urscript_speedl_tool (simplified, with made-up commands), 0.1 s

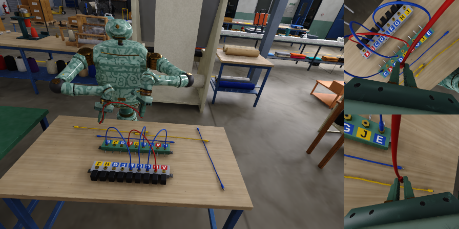R -416 765 993, -22 90 -39, -84 -38 -39, 12. L -128 614 889, -15 95 -28, -55 15 82, 11. Base. Camera 870, 5 56 83, 100 -9 0

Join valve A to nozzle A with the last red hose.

right: speedl(in_tool([0.005, -0.004, 0.000, 0.00, 0.00, 0.00]), a=5)
right: rq_move(254)
left: speedl(in_tool([-0.002, -0.003, 0.002, 0.00, 0.00, 0.00]), a=5)
left: rq_move(255)
set_base([0.098, 0.214, 0.30])
